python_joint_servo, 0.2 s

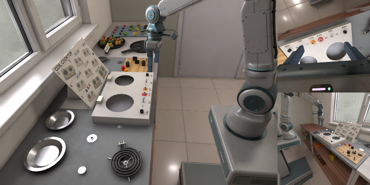R joints 32 12 0 106 8 63 -22, 448 -206 242, 4 12 -99, 22 97 12, 110. Torso joints 484. Base. Camera 422 572 668, 11 -79 -60, -99 -10 -4
arm.servo_j([0.553, 0.215, 0.004, 1.851, 0.138, 1.103, -0.386])
arm.gripper.move(0.110)
torso.move(0.484)
base.move(0.000, 0.000, 0.000)

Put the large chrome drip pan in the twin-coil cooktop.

arm.servo_j([0.484, 0.222, 0.005, 1.864, 0.154, 1.084, -0.310])
